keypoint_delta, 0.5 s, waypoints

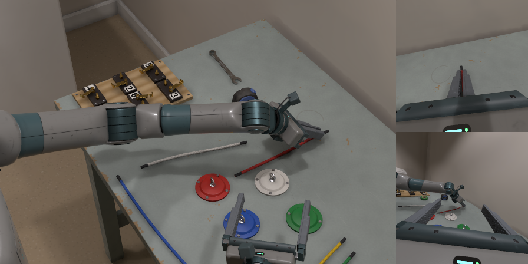R 140 1074 819, 25 7 97, 96 -12 -24, 128. L 303 1258 1199, 70 61 36, 46 0 -89, 6. Camera 1293, -1 72 69, 100 2 0

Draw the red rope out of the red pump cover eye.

R500500500500500500500500500 L513518509499499507503499497
